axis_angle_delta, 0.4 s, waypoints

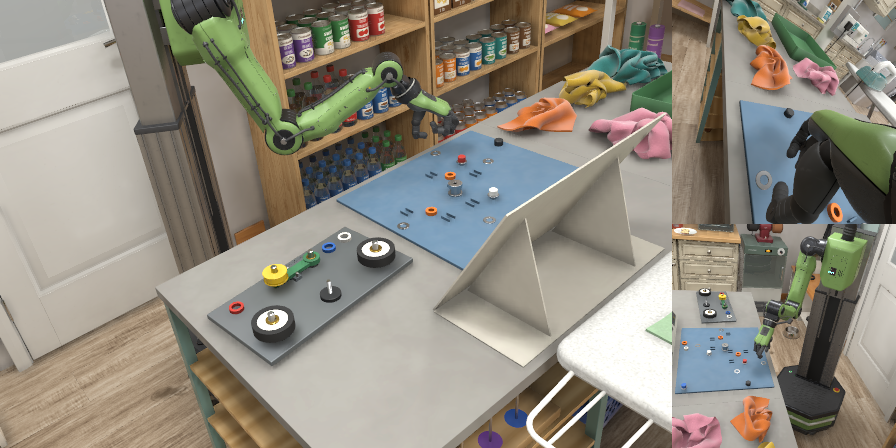R 563 -156 52, 0 0 -100, 100 -1 0, 21, tips 17 22 107, 17 72 108, 6 43 74, -10 40 66. Base. Camera 360 -1593 760, -4 84 -54, 99 -3 -12

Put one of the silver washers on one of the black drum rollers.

position: 0.2 0.5 -4.9; rotation: 0.02 -0.04 1.00 1.0; thumb: 0.0 0.0 0.0; index: 0.0 0.0 0.0; middle: 0.0 0.0 0.0; ring: 0.0 0.0 -0.1
base: 0.0 0.0 0.0
